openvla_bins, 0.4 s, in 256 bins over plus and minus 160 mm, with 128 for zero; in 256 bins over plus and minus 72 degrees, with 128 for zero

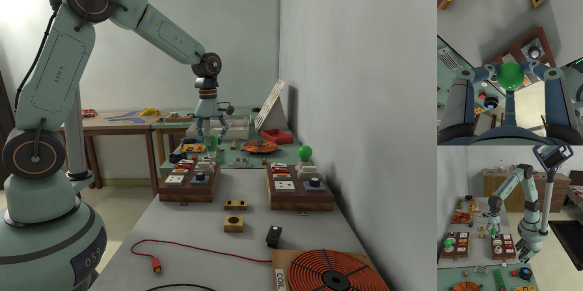R -26 -12 872, 5 96 29, -94 14 -30, 39, tips 0 -27 146, 24 14 146, -24 14 146. Base. Camera 416, -5 -95 -29

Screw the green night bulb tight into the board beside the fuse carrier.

113 122 189 127 112 123 44 128 128 128 128 128 128 128 128 128 128 128 128
